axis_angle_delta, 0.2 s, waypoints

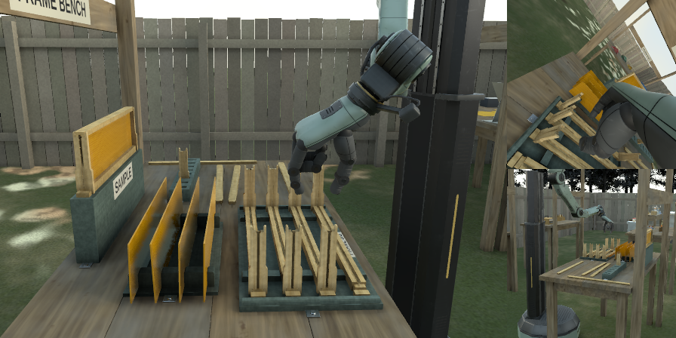R 509 455 207, -7 -24 -97, 96 -28 0, 28, tips 19 23 148, 19 89 150, 8 53 89, -13 48 80. Base. Camera 851 1151 440, -29 -92 -26, -95 30 0

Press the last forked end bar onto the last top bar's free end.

position: 1.8 -9.7 -0.7; rotation: -0.87 0.18 -0.47 0.1; gripper: 3.0; thumb: 0.0 -0.1 0.0; index: 0.0 0.2 0.0; middle: 0.0 0.0 0.0; ring: 0.0 0.0 0.0
base: 0.0 0.0 0.1
